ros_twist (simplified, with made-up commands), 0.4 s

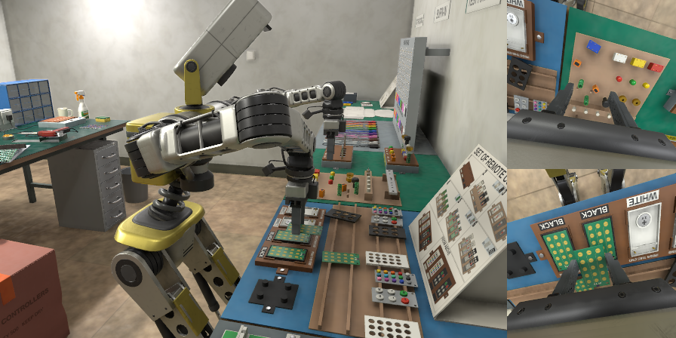R 326 -28 867, 0 -1 -100, -5 100 -1, 49. L 341 385 944, 0 0 -100, -8 100 0, 63. Base. Camera 518 -908 1300, -32 90 -30, 94 33 -1

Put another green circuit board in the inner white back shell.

right_twist: {linear: {x: -0.072, y: 0.195, z: -0.040}, angular: {x: 0.00, y: 0.00, z: 0.04}}
right_gripper: {position: 0.047}
left_twist: {linear: {x: 0.000, y: 0.000, z: 0.000}, angular: {x: 0.00, y: 0.00, z: 0.00}}
left_gripper: {position: 0.063}
cmd_vel: {linear: {x: 0.000, y: 0.000}, angular: {z: 0.000}}
